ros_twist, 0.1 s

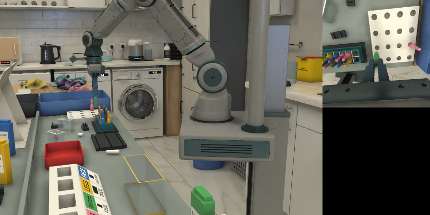R 562 -177 134, 0 -1 -100, 40 -92 1, 8. Base. Camera 110 1258 381, 11 -97 -21, -99 -11 -1

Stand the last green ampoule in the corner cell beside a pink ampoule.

twist: {linear: {x: -0.082, y: 0.163, z: -0.010}, angular: {x: 0.00, y: 0.00, z: 0.00}}
gripper: {position: 0.006}
cmd_vel: {linear: {x: 0.000, y: 0.000}, angular: {z: 0.00}}
